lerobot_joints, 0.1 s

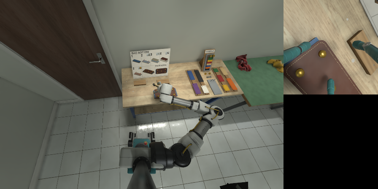R joints 85 55 -81 132 58 -86 133, 607 -175 917, 48 3 -88, 49 -84 24, 95, tips 0 -51 207, 48 27 208, -48 28 208. Torso joints 277. Base. Camera 126 -7 1780, 44 1 -90, 1 -100 0
{"j1.pos": 84.7, "j2.pos": 55.1, "j3.pos": -81.2, "j4.pos": 132.1, "j5.pos": 57.5, "j6.pos": -85.7, "j7.pos": 132.9, "grip.pos": 54, "thumb_x.pos": 0.0, "thumb_y.pos": -51.3, "thumb_z.pos": 207.4, "index_x.pos": 47.6, "index_y.pos": 27.5, "index_z.pos": 207.9, "middle_x.pos": -48.0, "middle_y.pos": 27.7, "middle_z.pos": 207.6, "t1.pos": 277.0, "forward.pos": 0.0, "left.pos": 0.0, "turn_left.pos": 0.0}

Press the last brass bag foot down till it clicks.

{"j1.pos": 90.1, "j2.pos": 59.1, "j3.pos": -77.9, "j4.pos": 135.3, "j5.pos": 67.9, "j6.pos": -91.4, "j7.pos": 130.7, "grip.pos": 100, "thumb_x.pos": 0.0, "thumb_y.pos": -96.5, "thumb_z.pos": 199.1, "index_x.pos": 83.6, "index_y.pos": 48.2, "index_z.pos": 199.3, "middle_x.pos": -83.7, "middle_y.pos": 47.9, "middle_z.pos": 199.4, "t1.pos": 278.1, "forward.pos": 0.2, "left.pos": -0.1, "turn_left.pos": 0.0}
